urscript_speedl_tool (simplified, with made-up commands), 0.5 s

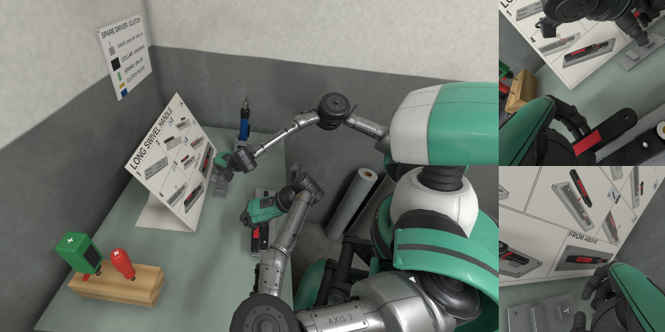R -44 620 626, 5 97 22, -65 -13 75, 8, tips 17 30 106, 18 64 107, 6 43 75, -10 40 66, -22 39 60. L 74 596 403, -1 100 0, 100 1 -8, 22, tips 15 -27 124, 23 -64 125, 6 -64 125, -10 -42 56, -22 -42 51. Base. Camera 661, 6 67 74, 100 -9 0

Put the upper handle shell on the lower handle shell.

right: speedl(in_tool([0.000, 0.000, 0.000, 0.00, 0.00, 0.00]), a=5)
right: rq_move(234)
right: set_thumb([0.000, 0.000, 0.000])
right: set_index([0.000, 0.000, 0.000])
right: set_middle([0.000, 0.000, 0.000])
right: set_ring([0.000, 0.000, 0.000])
right: set_little([0.000, 0.000, 0.000])
left: speedl(in_tool([0.048, 0.049, 0.026, 0.00, 0.00, 0.01]), a=5)
left: rq_move(234)
left: set_thumb([0.000, 0.000, 0.000])
left: set_index([0.000, 0.000, 0.000])
left: set_middle([0.000, 0.000, 0.000])
left: set_ring([0.000, 0.000, 0.000])
left: set_little([0.000, 0.000, 0.000])
set_base([0.000, 0.000, 0.000])
